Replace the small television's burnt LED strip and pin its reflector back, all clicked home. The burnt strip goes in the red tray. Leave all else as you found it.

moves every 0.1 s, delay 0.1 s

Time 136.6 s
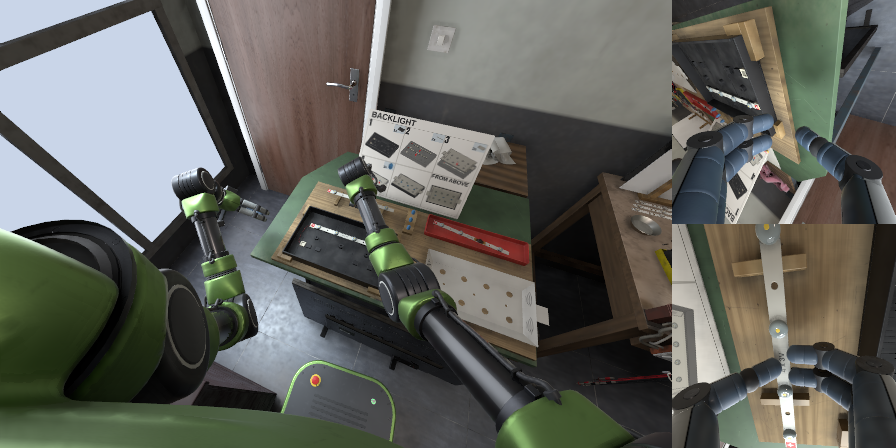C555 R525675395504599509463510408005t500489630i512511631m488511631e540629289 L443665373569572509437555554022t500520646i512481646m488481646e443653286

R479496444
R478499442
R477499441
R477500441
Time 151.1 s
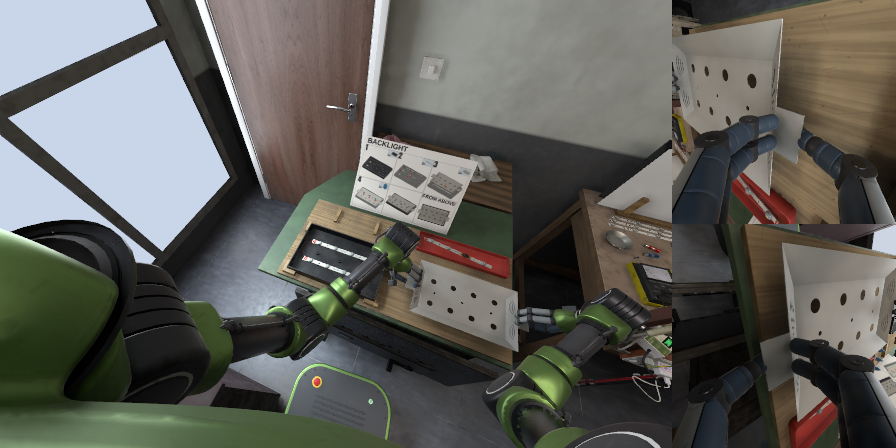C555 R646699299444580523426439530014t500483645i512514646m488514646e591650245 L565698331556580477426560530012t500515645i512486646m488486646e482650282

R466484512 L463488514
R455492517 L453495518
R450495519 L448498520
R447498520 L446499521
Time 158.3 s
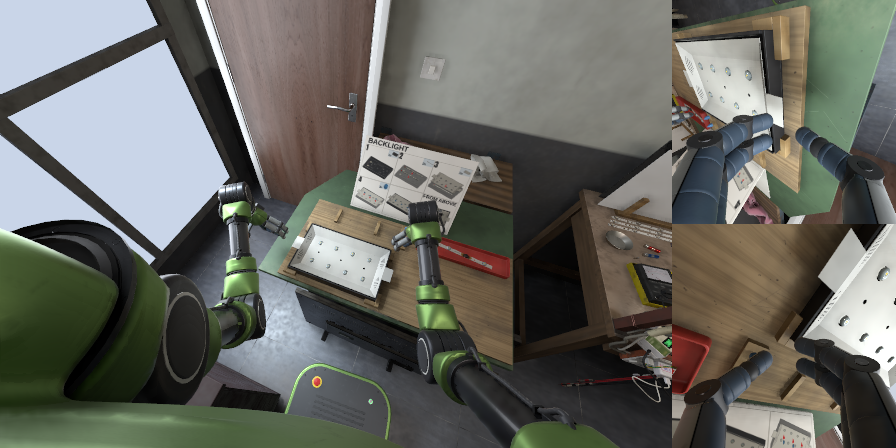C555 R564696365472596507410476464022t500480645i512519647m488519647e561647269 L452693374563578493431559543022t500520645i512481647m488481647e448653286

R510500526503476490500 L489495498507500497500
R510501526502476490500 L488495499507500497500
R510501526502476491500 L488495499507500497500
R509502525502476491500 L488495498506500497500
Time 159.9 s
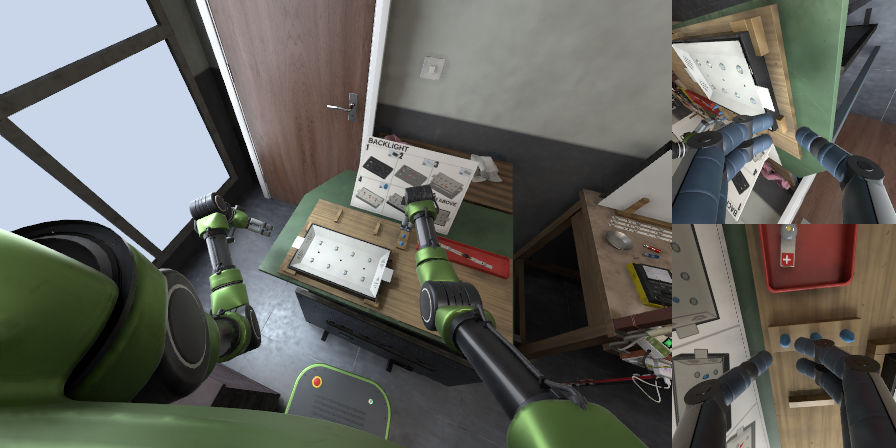C555 R573701390500600500462500407022t500480645i512519647m488519647e563633288 L442689374569572509436555555022t500520645i512481647m488481647e445655280

hold
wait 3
L503498498
hold
hold
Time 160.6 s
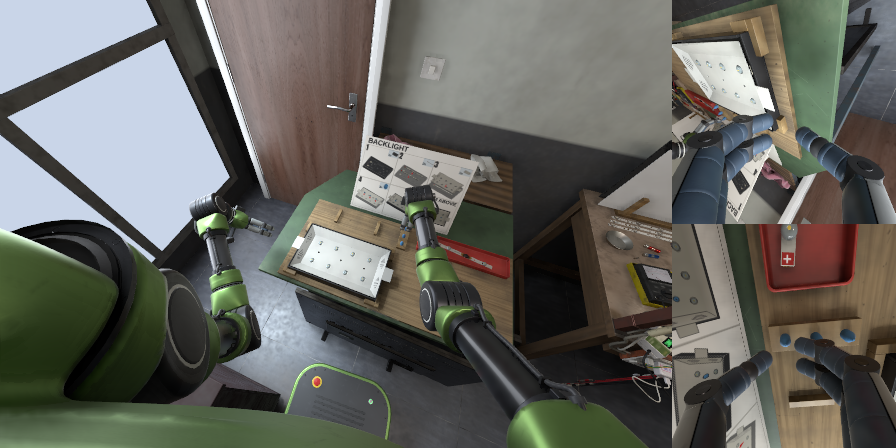C555 R573701390500600500462500407022t500480645i512519647m488519647e563633288 L442689374569572509436554555022t500520645i512481647m488481647e446655280

hold
hold
R501506498
R501513498
R501516498
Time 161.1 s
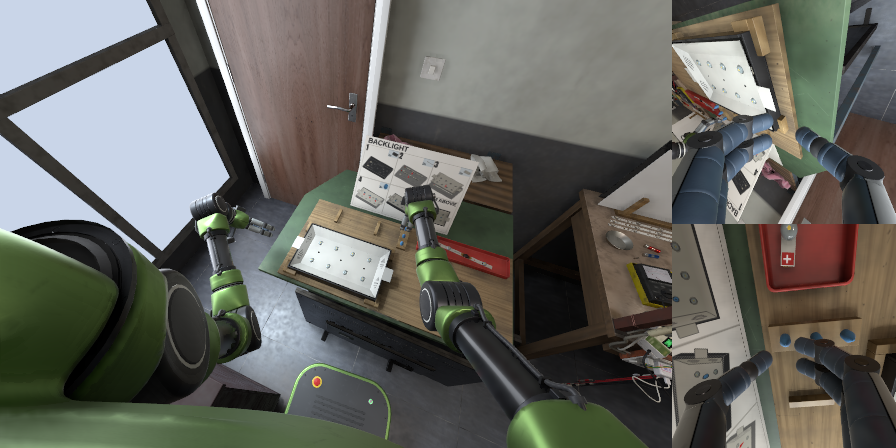C555 R573702390500600500462500407022t500480645i512519647m488519647e563633288 L442689374569572509436554555022t500520645i512481647m488481647e446655279

R501514499t500504500i500496500m500496500
R501509499t500505500i500495500m500495500
R501505498t500505500i500495500m500495500
Rt500505500i500495500m500495500
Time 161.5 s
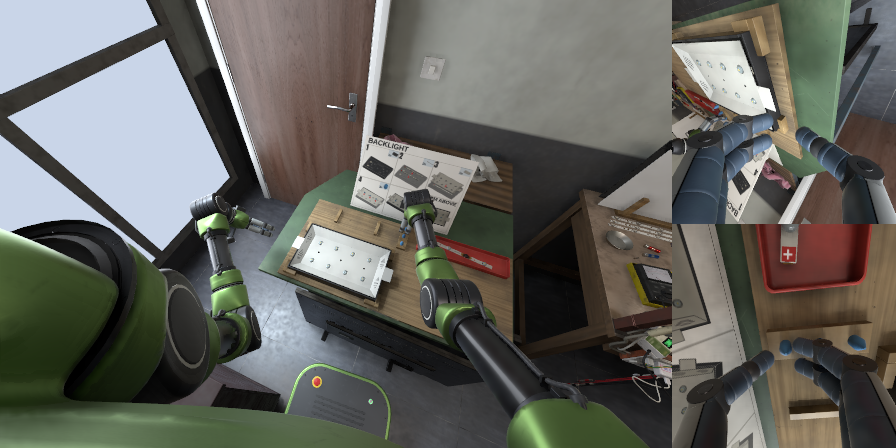C555 R573707390500600500462500408014t500484645i512515647m488515647e563632289 L442689374569572509436554555022t500520645i512481647m488481647e446655279

Rt500505500i500495500m500495500
Rt500505500i500495500m500495500
Rt500499500i500499500m500495500
Rt500499500m500495500
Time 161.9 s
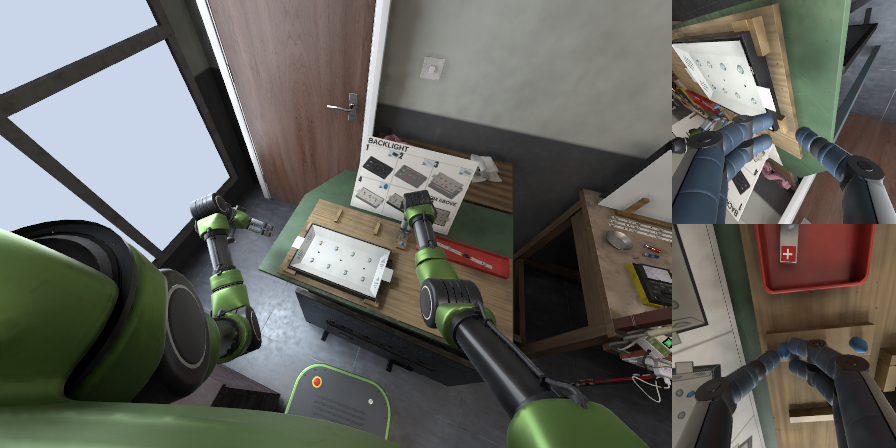C555 R574707390500600500462500407006t500488646i512512648m488510647e563632289 L442689374569572509436554555022t500520645i512481647m488481647e446655280

Rt500502500i500497499m500499500
Rt500509497i500493498m500497498
Rt500514494i500489496m500493496
Rt500516492i500486494m500491495
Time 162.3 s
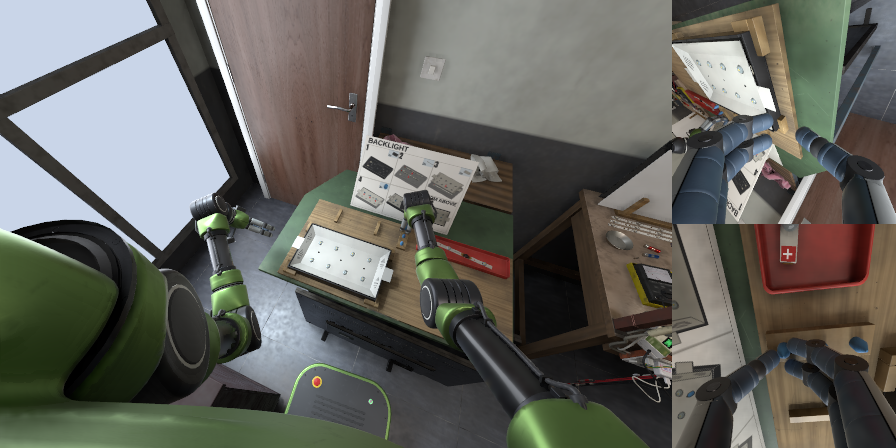C555 R573707390500600500462500407001t500490645i512512648m488505645e563632289 L442689374569572509436554555022t500520645i512481647m488481647e446655279

Rt500513494
Rt500511495i500483493
hold
Rt500510496
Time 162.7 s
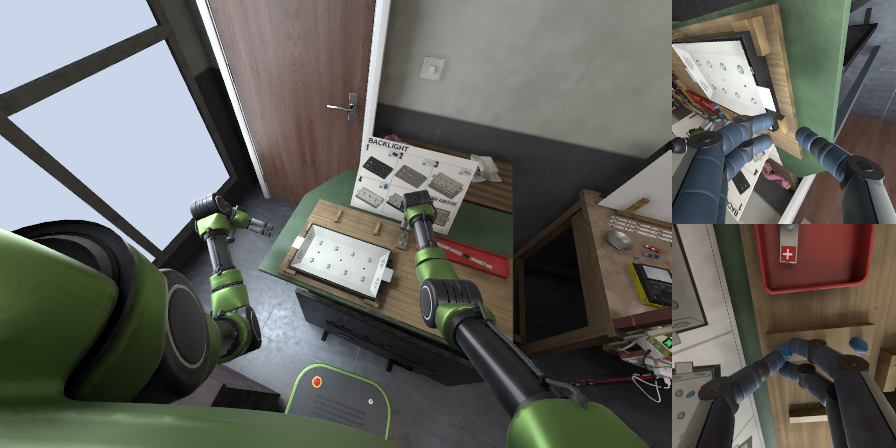C555 R573707390500600500462500407000t500492644i512513648m488501643e563632289 L442689374569572509436554555022t500520645i512481647m488481647e446655280

hold
R500497499
R500493499
R500486499
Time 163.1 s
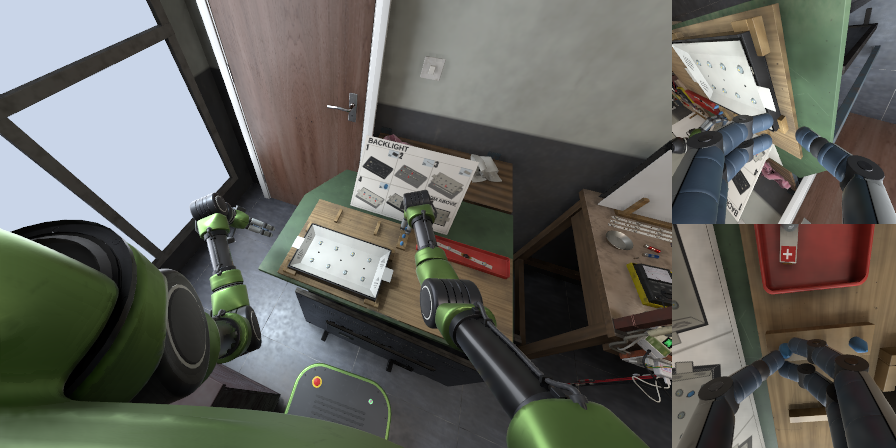C555 R573706390500600500462500407000t500492644i512513648m488501643e563632289 L442689374569572509436554555022t500520645i512481647m488481647e446655279

R500479498
R493475494
R479474487
R463479479499500500500
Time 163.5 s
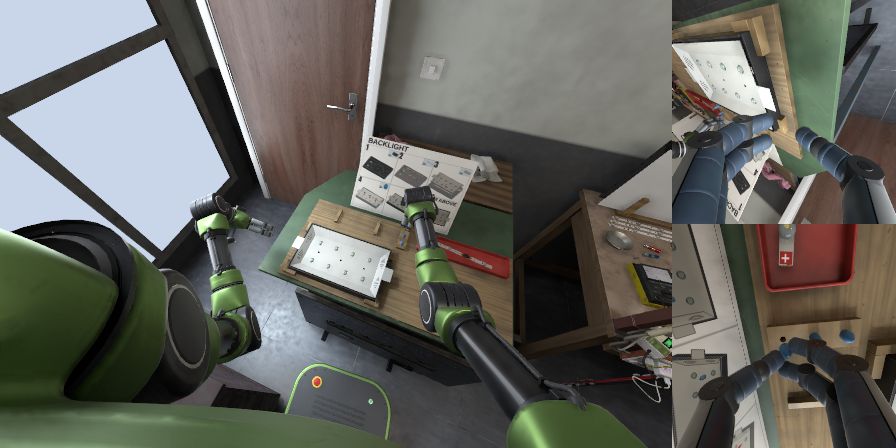C555 R571700389500600500462500407000t500492644i512513648m488501643e562635286 L442689374569572509436554555022t500520645i512481647m488481647e445655279

R450487472498500501500
R442494469i500482492m500497499
R439498468498500501500
R438499467498500501500
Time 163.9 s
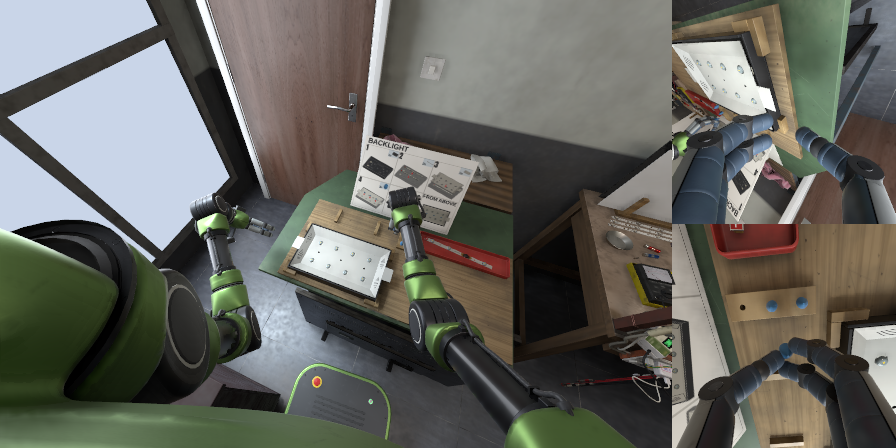C555 R554697380499600499462499408000t500492644i512513648m488501643e555641278 L442689374569572509436554555022t500520645i512481647m488481647e446655280

R438499467497500501500
R438500466
R439499467497500501500
R439500466
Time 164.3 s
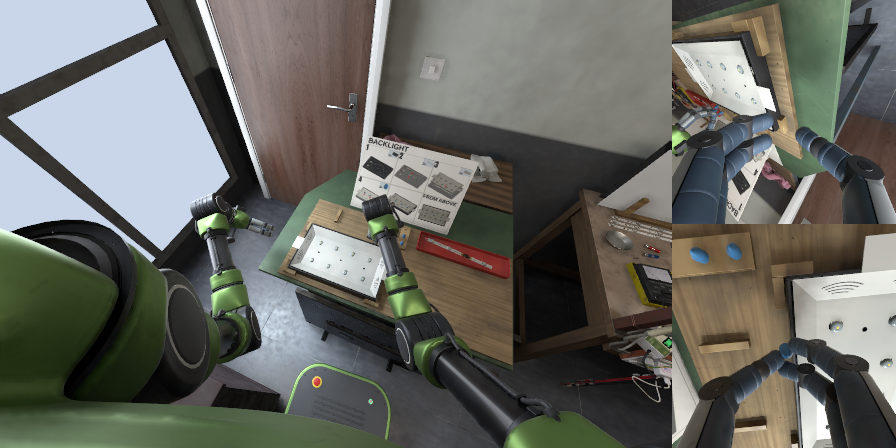C555 R535697370499600496462496408000t500492644i512513648m488501643e549645272 L442689374569572509436554555022t500520645i512481647m488481647e446655280

R439499467498500501500
R439501467498500501500
R442501469498500501500
R453507474498500501500
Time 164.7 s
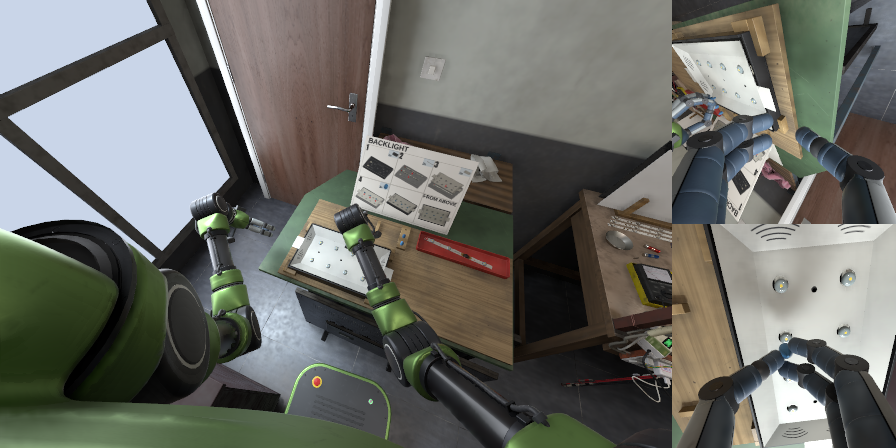C555 R513697359498600494462494408000t500492644i512513648m488501643e542646267 L443689374569572509436554555022t500520645i512481647m488481647e446655280

R469514482
R484517489t500509496i500481491
hold
R498506497
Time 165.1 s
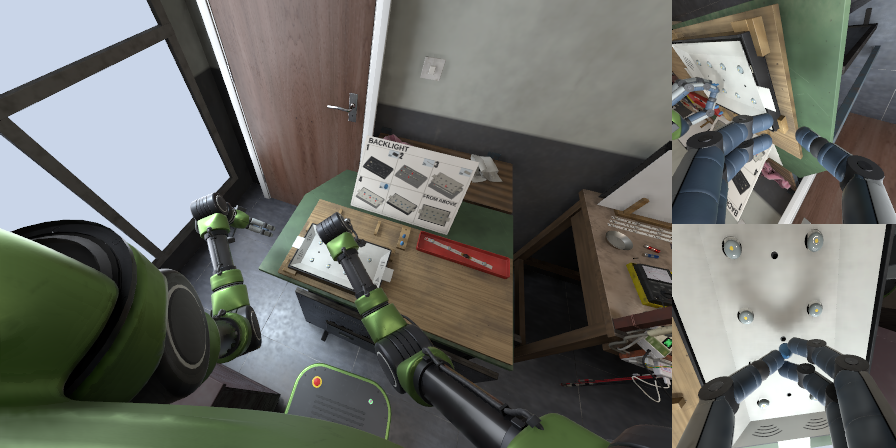C555 R507701356498600493462493408000t500491644i512512647m488501643e540646266 L443689374569572509436554555022t500520645i512481647m488481647e446655280

R500501499500500501500
R500500499
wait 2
R501500499
R502502500
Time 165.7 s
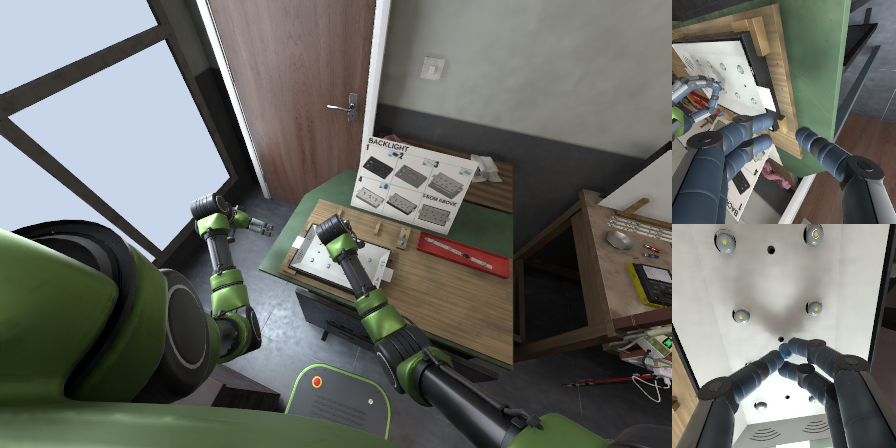C555 R507702356497600493462492408000t500491644i512512647m488500643e540646266 L443689374569572509436554555022t500520645i512481647m488481647e446655280

R502504500499500500500
R502505500
R502505500
R502505500
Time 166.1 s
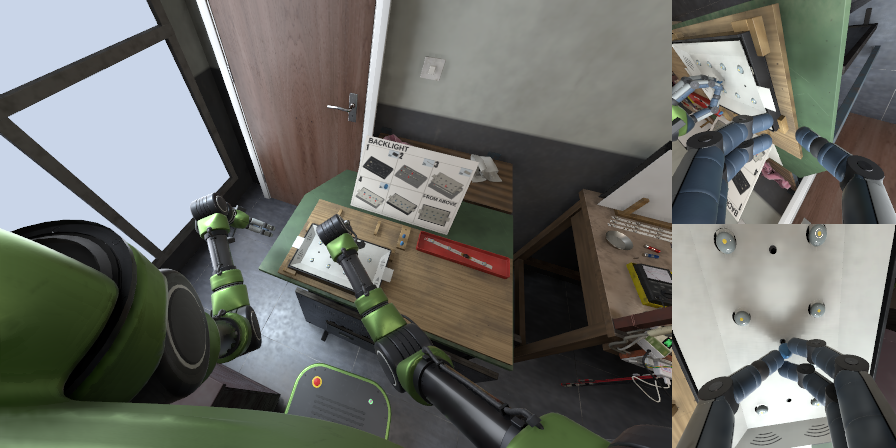C555 R507704356497600492462491408000t500491644i512512647m488500643e540646266 L443689374569572509436554555022t500520645i512481647m488481647e446655280

R501505500
R501505499
R501505499
R500505498501500500500
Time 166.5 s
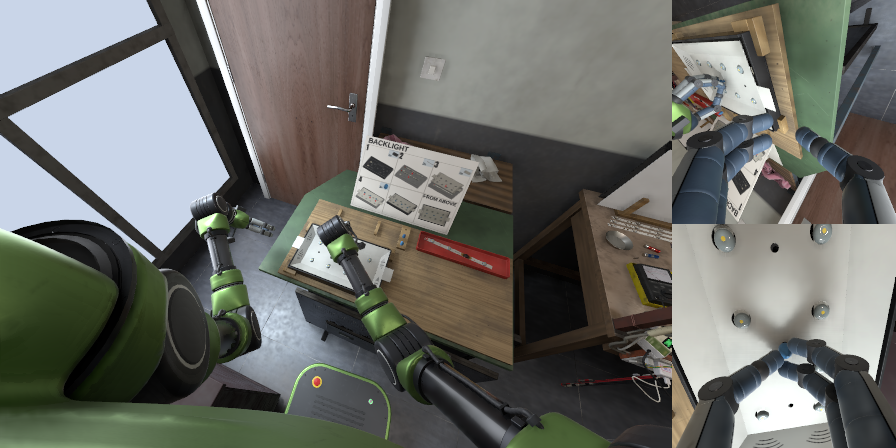C555 R507705357497600492462491408000t500491644i512512647m488500643e540646267 L443689374569572509436554555022t500520645i512481647m488481647e446655280

R500506498503500499500
R500508497505500498500
R501508497505500498500
Rt500508497i500482492
